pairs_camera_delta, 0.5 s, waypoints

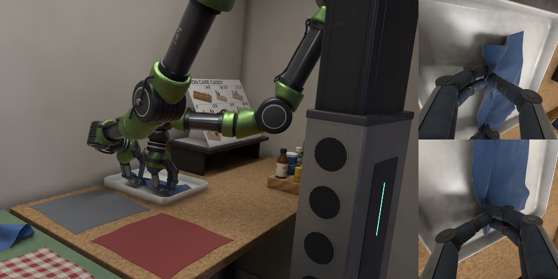R -135 158 1220, 23 81 54, 56 -56 61, 0, tips 0 -4 142, 12 8 145, -12 8 144. L -249 135 1302, 21 83 52, 57 -53 63, 0, tips 0 6 143, 12 -7 145, -12 -9 145. Base. Camera 1226, 6 -98 -19

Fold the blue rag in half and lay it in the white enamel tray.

R: position x=-2 y=+5 z=-8 rotation rx=+0.5 ry=+0.3 rz=-0.6 thumb thumb_x=+0 thumb_y=+11 thumb_z=-6 index index_x=+0 index_y=-11 index_z=-5 middle middle_x=+0 middle_y=-11 middle_z=-5 | L: position x=-2 y=+4 z=-7 rotation rx=+0.4 ry=+0.1 rz=-0.5 thumb thumb_x=+0 thumb_y=-15 thumb_z=-8 index index_x=+0 index_y=+13 index_z=-6 middle middle_x=+0 middle_y=+12 middle_z=-5 | base forward=+0 left=+0 turn_left=+0.0
